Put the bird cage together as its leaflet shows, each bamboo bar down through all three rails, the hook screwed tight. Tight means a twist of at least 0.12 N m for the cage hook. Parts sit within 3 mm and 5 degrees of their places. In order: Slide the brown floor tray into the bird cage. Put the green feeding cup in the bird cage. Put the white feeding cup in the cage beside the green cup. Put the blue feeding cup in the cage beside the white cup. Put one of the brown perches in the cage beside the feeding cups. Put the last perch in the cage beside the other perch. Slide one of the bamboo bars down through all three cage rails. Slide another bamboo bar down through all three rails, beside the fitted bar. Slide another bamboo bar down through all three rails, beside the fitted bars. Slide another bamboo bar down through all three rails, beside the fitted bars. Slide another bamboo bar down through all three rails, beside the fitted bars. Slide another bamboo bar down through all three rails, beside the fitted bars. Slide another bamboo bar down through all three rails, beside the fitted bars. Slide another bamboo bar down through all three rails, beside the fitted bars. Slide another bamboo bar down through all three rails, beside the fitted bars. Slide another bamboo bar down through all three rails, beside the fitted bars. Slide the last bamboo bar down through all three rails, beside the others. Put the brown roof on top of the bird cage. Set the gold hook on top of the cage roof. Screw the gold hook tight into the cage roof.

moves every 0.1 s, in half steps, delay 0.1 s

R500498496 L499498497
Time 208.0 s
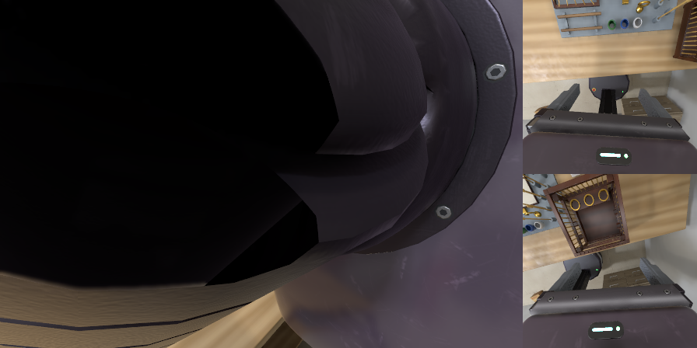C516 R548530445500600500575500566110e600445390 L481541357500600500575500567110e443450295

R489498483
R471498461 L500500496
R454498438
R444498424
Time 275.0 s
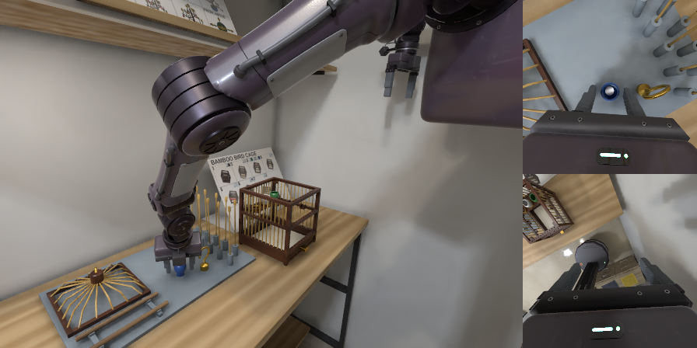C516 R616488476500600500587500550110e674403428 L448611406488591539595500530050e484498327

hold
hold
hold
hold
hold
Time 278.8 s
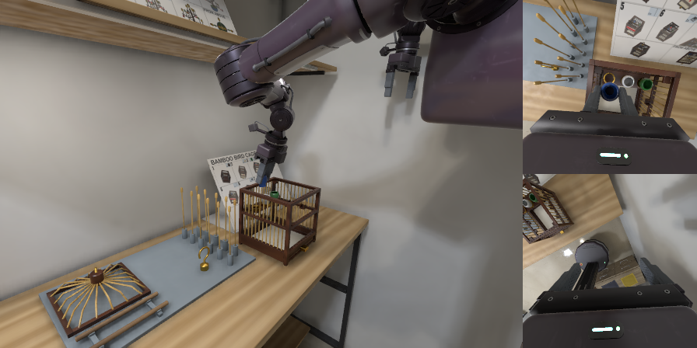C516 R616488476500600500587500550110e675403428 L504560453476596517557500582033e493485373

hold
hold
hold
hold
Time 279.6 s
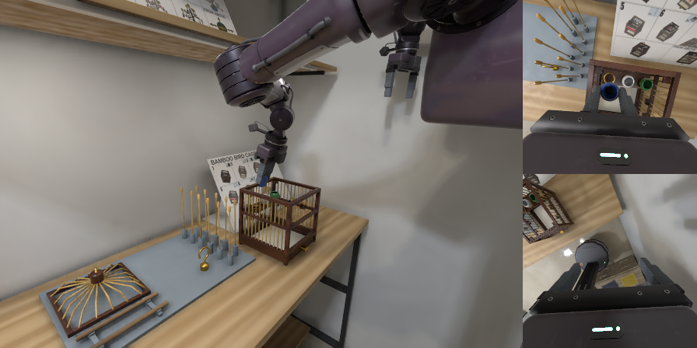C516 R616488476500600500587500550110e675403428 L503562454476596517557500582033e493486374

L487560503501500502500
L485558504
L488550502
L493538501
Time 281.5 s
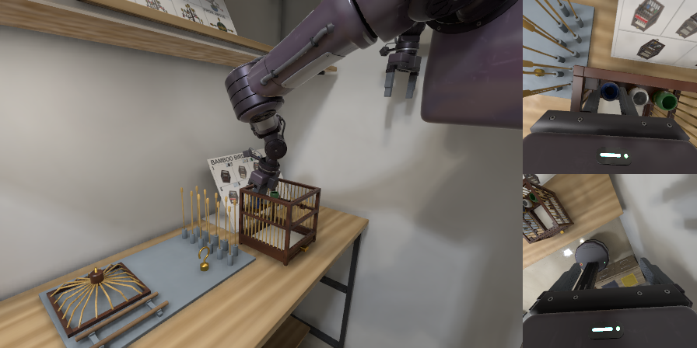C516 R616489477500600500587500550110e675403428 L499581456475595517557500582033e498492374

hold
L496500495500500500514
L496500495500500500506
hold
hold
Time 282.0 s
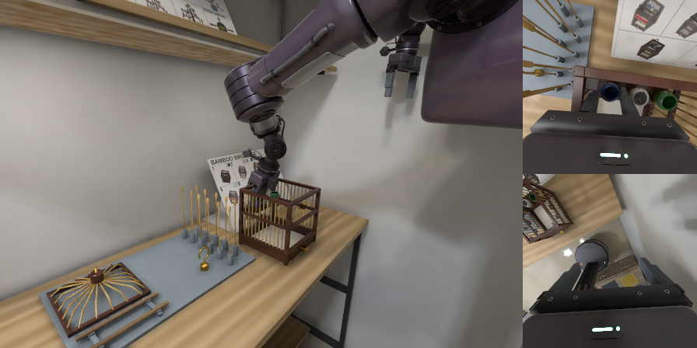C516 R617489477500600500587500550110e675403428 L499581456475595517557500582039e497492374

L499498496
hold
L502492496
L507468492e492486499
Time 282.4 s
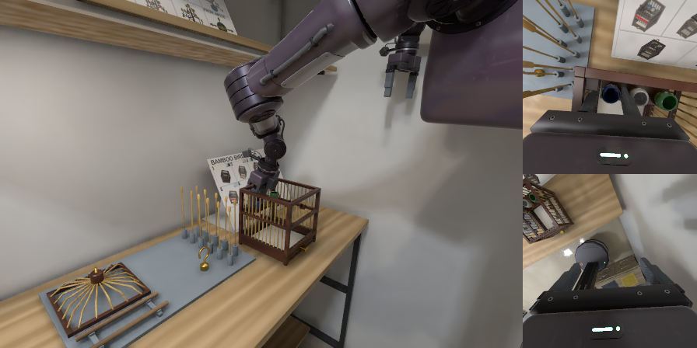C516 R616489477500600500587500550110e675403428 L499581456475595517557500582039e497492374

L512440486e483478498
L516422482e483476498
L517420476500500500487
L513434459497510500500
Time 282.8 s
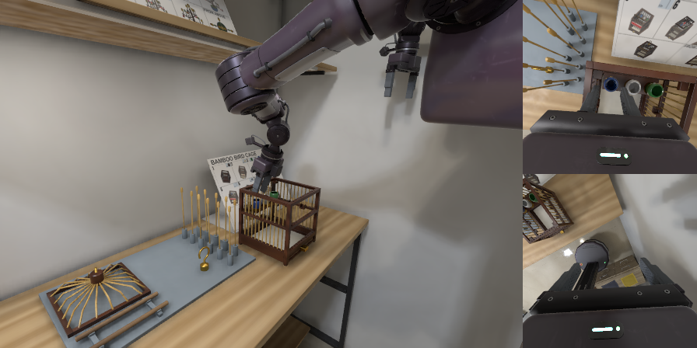C516 R616488476500600500587500550110e675403428 L502566453475595518557499582039e493487371

L504456435494522499500e462476466
L496478418492530499500e451462452
L488496409489534499500e449450446
L481508410487536497500e455454441
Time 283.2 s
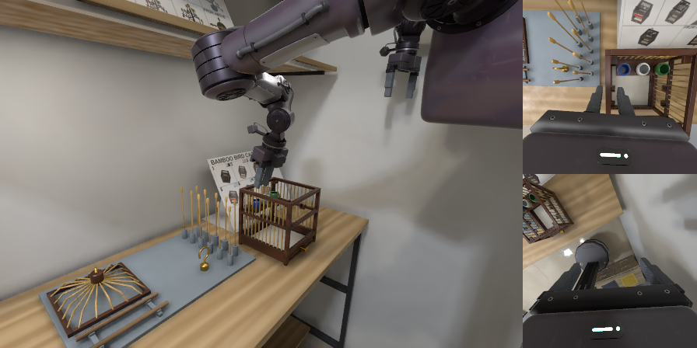C516 R616489476500600500587500550110e675403428 L502560437479596517573504568026e482479360

L474512413487536497500
L468518418490536498500
L461524423490536498500
L454528430489536499500
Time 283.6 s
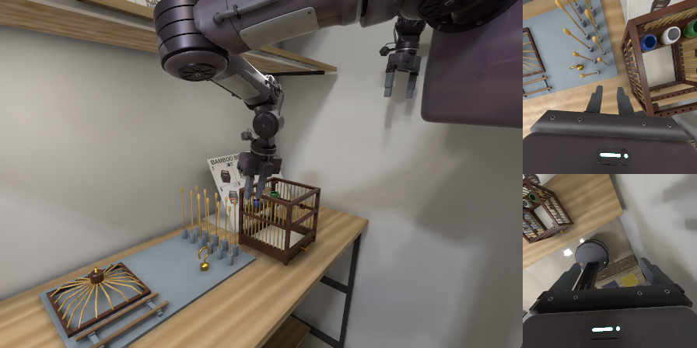C516 R616488476500600500587500550110e674403428 L494564419485598514589507545026e475475344

L452530434489536499500
L449532436490536498500
L444534437490536498500
L441534437490536500500
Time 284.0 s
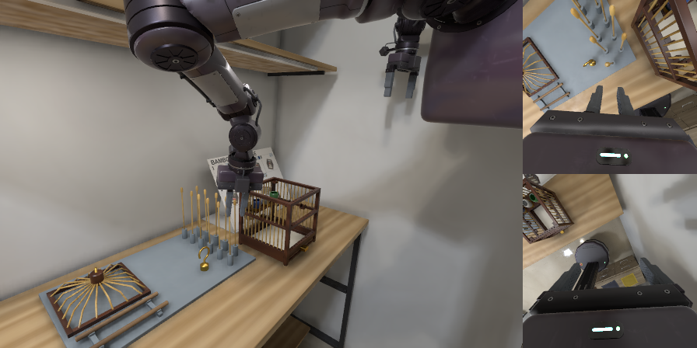C516 R616488476500600500587500550110e674403428 L483572405490599510598508518026e473474331

L440536438490536500500
L441538440490536498500
L441536440490536498500
L440536441490536500500
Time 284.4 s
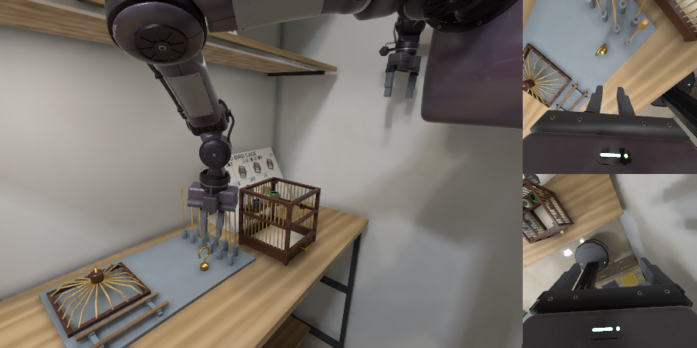C516 R616488476500600500587500550110e674403428 L469580391493600505599507490026e473473324

L440536441490536500500
L441536440490536500500
L441536440490536500500
L440536441492536499500
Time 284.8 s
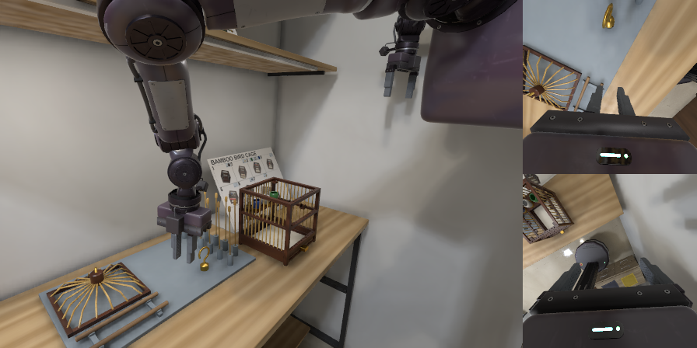C516 R616488476500600500587500550110e674403428 L455589378494600499592505462026e474473322

L442536441492536499500
L449530449492532499500e499506518
L458524457493526501500
L469516471496518501500
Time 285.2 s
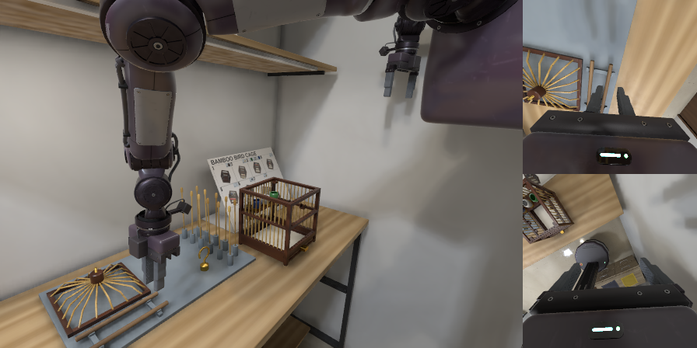C516 R616488476500600500587500550110e674403428 L443596367494600494581501441026e474475324

L481510479496512501500
L491502489
hold
L503498497500500500500
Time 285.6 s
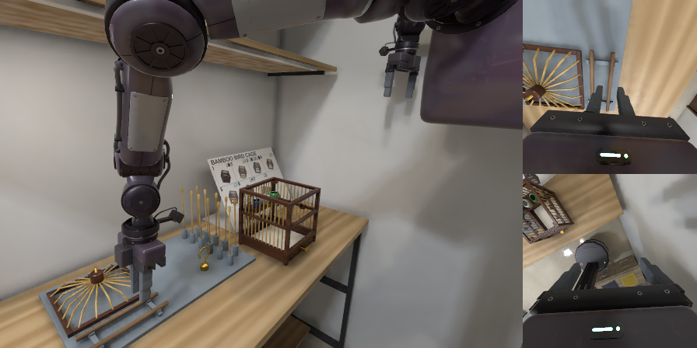C516 R616488476500600500587500550110e674403428 L440598364494600493577500437026e474476324

hold
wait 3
L506498501
L507498502
hold
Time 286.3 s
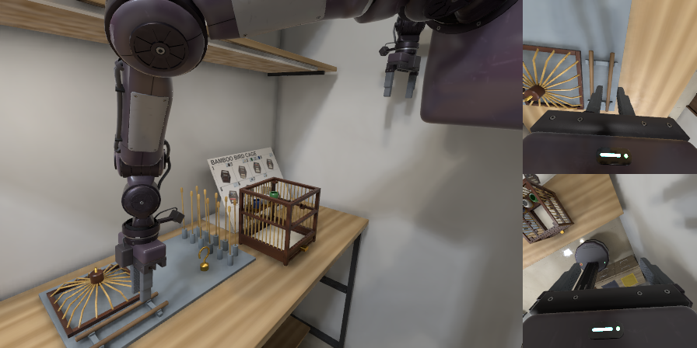C516 R616488476500600500587500550110e674403428 L441598365494600493577500437026e474476325

hold
hold
L503522500
L504544502
L504548502
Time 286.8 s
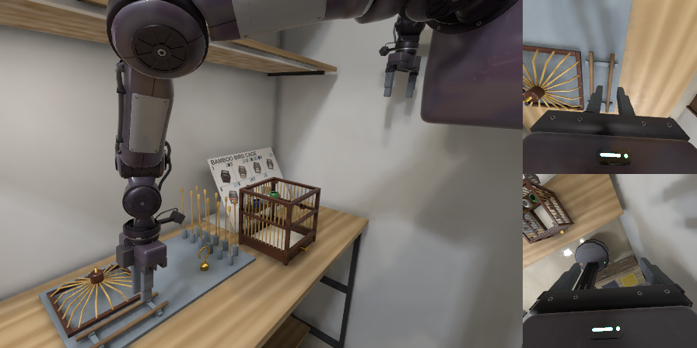C516 R616488476500600500587500550110e674403428 L441601365494600492577500437026e475479328

L504544502
L503534500
L503520497
L503512497
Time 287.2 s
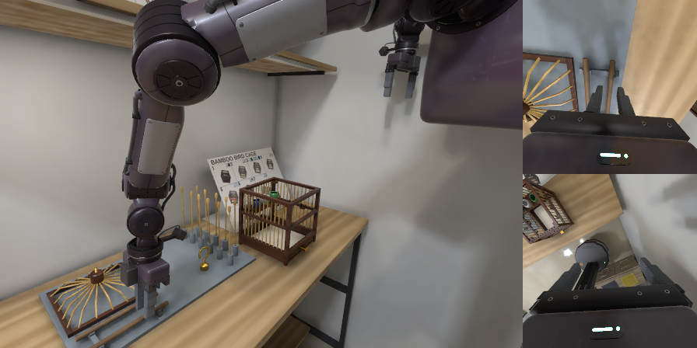C516 R616488476500600500587500550110e674403428 L441610365494600492577500437026e477485332

L502508499
hold
hold
L503498500498500501481
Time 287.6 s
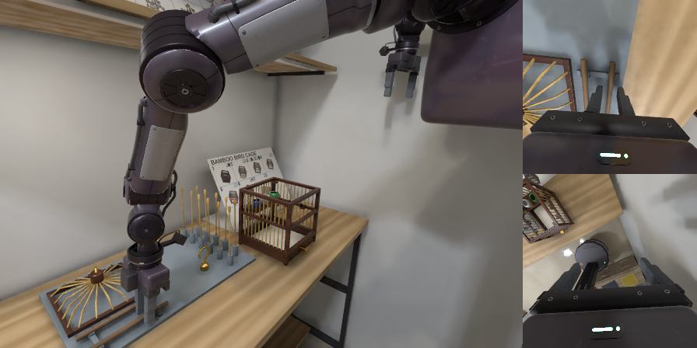C516 R616488476500600500587500550110e674403428 L441612365494600493577500437026e477486333

hold
hold
hold
hold
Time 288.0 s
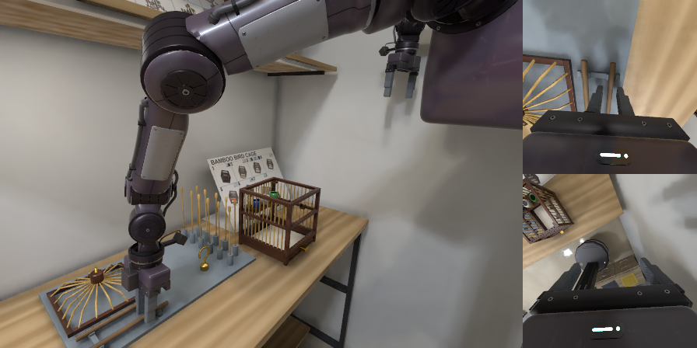C516 R616488476500600500587500550110e674403428 L441612366494599492577500437010e477486333

hold
L502494499
L503476497500500500497
L503454497
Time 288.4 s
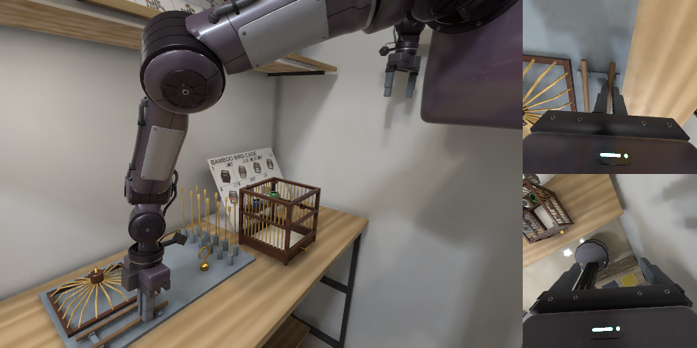C516 R616488476500600500587500550110e674403428 L441611365494599492577500437009e477484332

L502436499
L502430499
L503438500
L504454499
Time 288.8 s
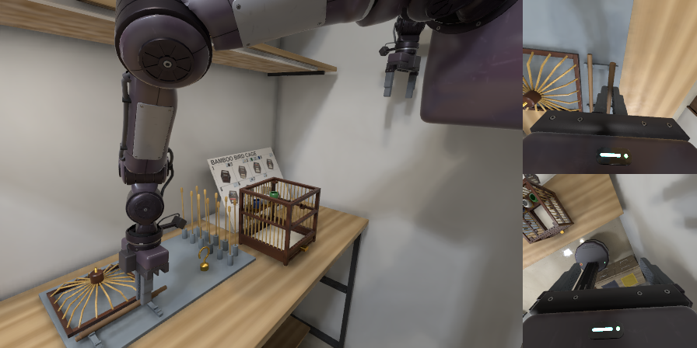C516 R616488476500600500587500550110e674403428 L441598365493599492577500437009e474476324

L503474500
hold
hold
L502498499
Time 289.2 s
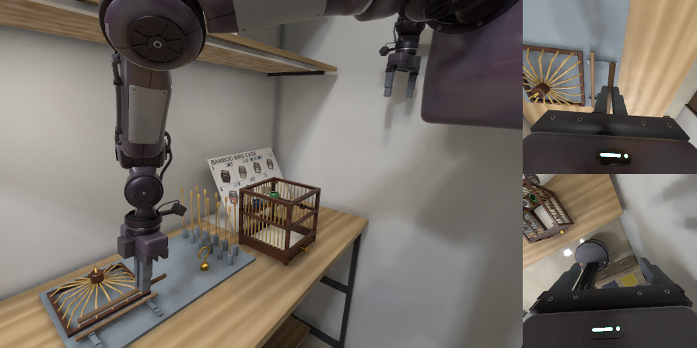C516 R616488476500600500587500550110e674403428 L441594365494599492577500437009e474474323

hold
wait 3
L502496499
hold
hold
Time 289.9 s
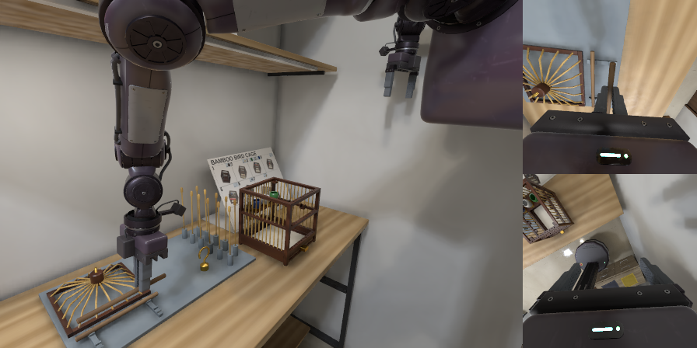C516 R616488476500600500587500550110e674403428 L441593365494599492577500437009e474474323

L503498497
L506496501501504502500
L511492504501508502500
L518486509500516500500e498492504
L525482516500524500500e497486505
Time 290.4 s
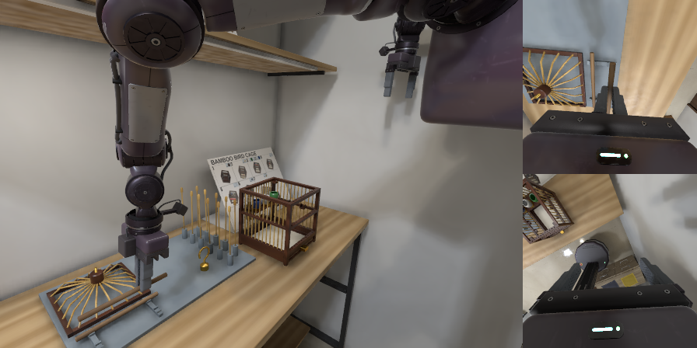C516 R616488476500600500587500550110e674403428 L442592366493599493574500433009e473473322

L532478521500530500500
L536474522500534500500
L537472524500536500500
L539474523500538500500
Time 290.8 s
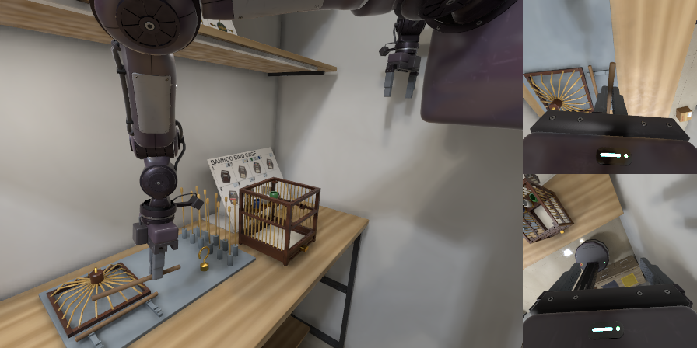C516 R616488476500600500587500550110e674403428 L449588371492599494556500417009e473469320

L539474525500538500500
L539472525500538500500
L539472525500538500500
L540474524500538500500
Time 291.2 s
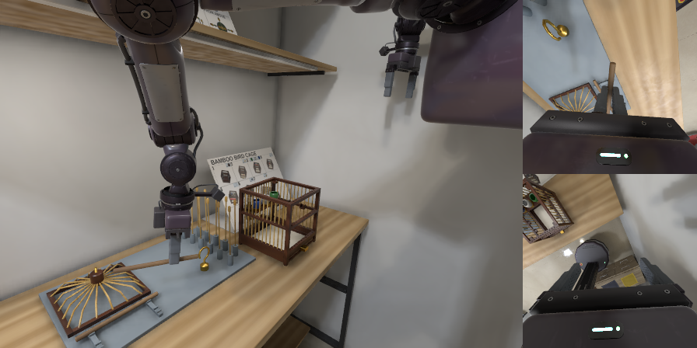C516 R616488476500600500587500550110e674403428 L456583376490599497533500406009e473468319

L539474525500536500500
L537472524500536500500
L539472525500538500500
L539474525500538500500
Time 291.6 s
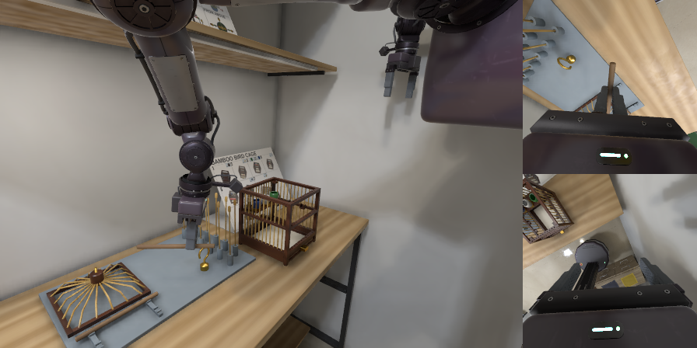C516 R616488476500600500587500550110e674403428 L465576383490599500501500400009e472466320

L539476525500538500500
L537476527500536500500
L537478527500536500500e497492525
L537478530499538498500
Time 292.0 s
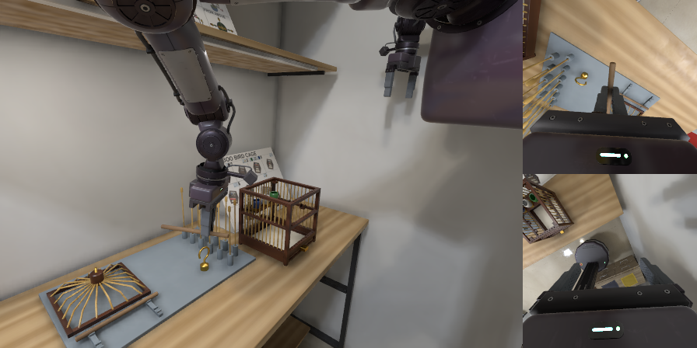C516 R616488476500600500587500550110e674403428 L473571389490599503472500404009e472465323

L535478531499538498500
L535482531500538500500
L534482529501538502500
L534482532500538500500
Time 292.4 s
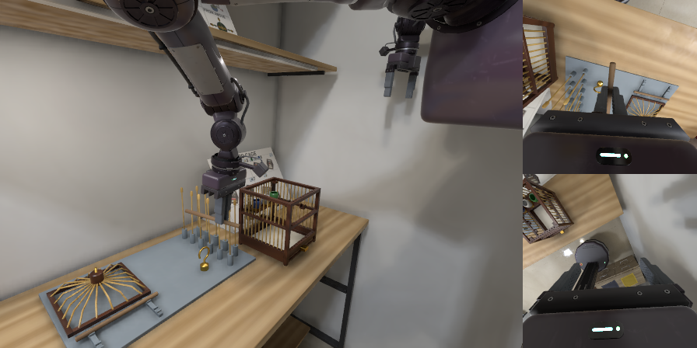C516 R616488476500600500587500550110e674403428 L481567396492600505445500417009e472464328

L532484533500536500500
L532486533500536500500
L532486536500538500500
L530486537500538500500
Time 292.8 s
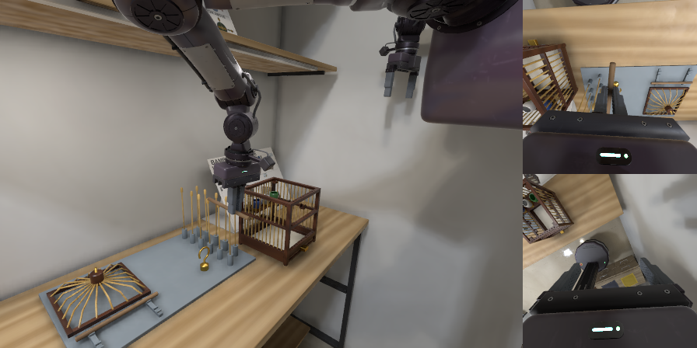C516 R616488476500600500587500550110e674403428 L488564403493600507423500436009e472463335

L529488536500536500500
L529490536500536500500
L530492537500538500500e507494543
L529492539502538499500e509488547
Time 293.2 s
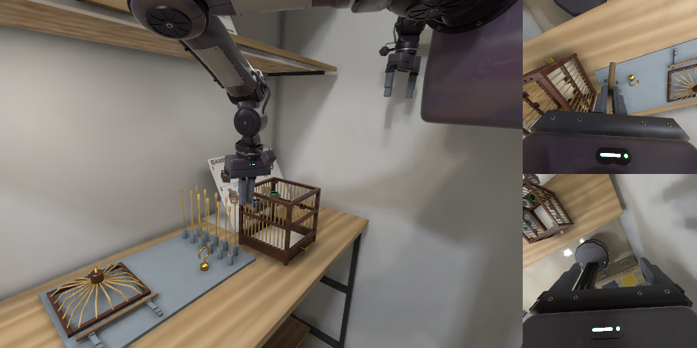C516 R616488476500600500587500550110e674403428 L494562412496600509408499461009e473463344

L525492541502538499500e511494545
L525496541500538500500
L525498544500538500500
L525498544500538500500
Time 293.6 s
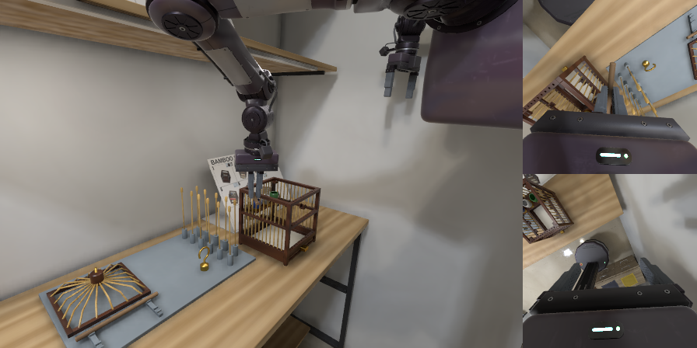C516 R616488476500600500587500550110e674403428 L500561422499600509401500489009e476462353

L525498544501536502500
L524498542503536500500
L522498544502538499500
L522498544500538500500
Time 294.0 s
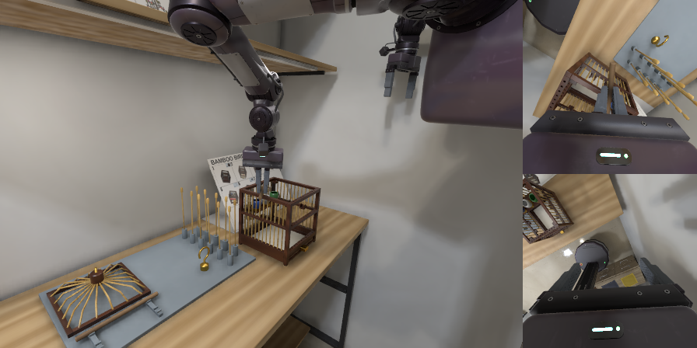C516 R616489476500600500587500550110e674403428 L505561432502599510402500518009e480461363

L522500544500538500500
L522500544500538500500
L523500541501536502500
L520500538501532502500
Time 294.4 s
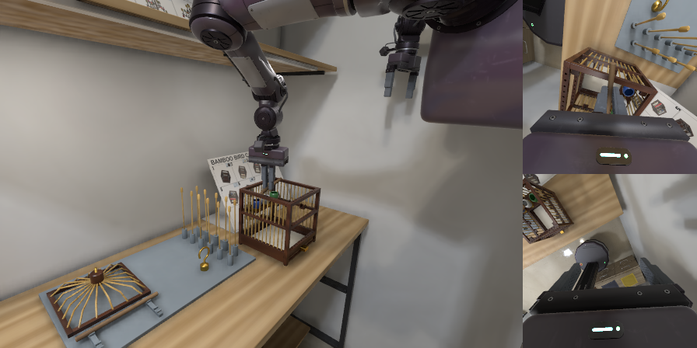C516 R616489477500600500587500550110e675403428 L510561443504600508411500546009e486461373

L517504530500526500500
L511508520502518499500
L505510506502510499500
hold
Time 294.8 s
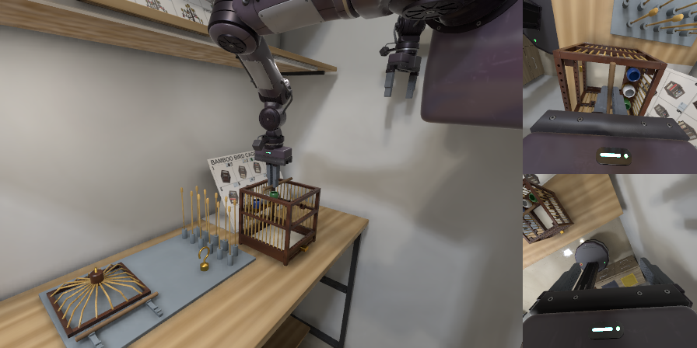C516 R617489477500600500587500550110e675403428 L513563449506600508421500561009e490461378

L500500497
hold
hold
hold
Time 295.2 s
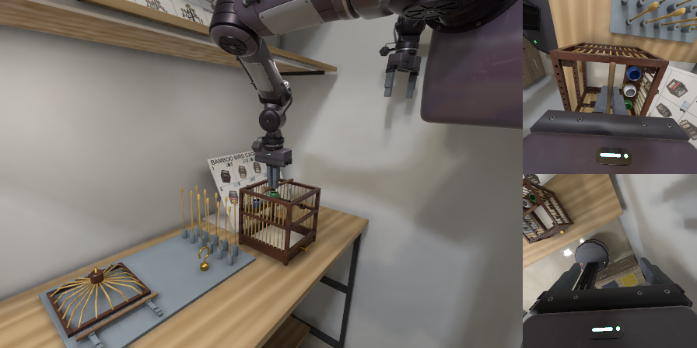C516 R616489477500600500587500550110e675403428 L513563449506599508421500562009e490462379

hold
L497500497
L496500495
hold
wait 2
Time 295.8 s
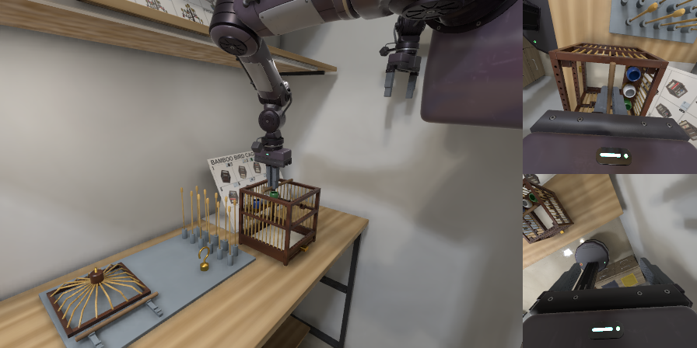C516 R616489477500600500587500550110e675403428 L513563449506599508421500562009e490462378

hold
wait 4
L505504503498500501500
L510508510
L508514507500498500500
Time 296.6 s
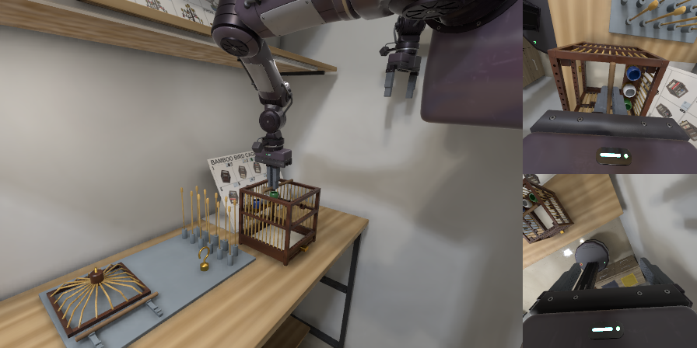C516 R616488476500600500587500550110e675403428 L514564450506600507421500562009e492462380

L502516499
L499516496
L497518497
L499528496
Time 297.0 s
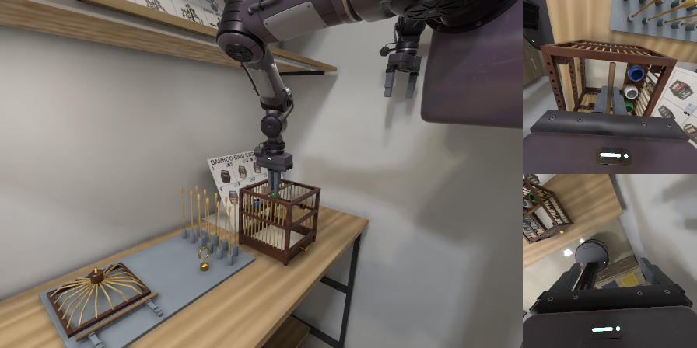C516 R616489477500600500587500550110e675403428 L514568451506600507421500561009e493465381

L499540496
L500546497
L500546497
L499536498
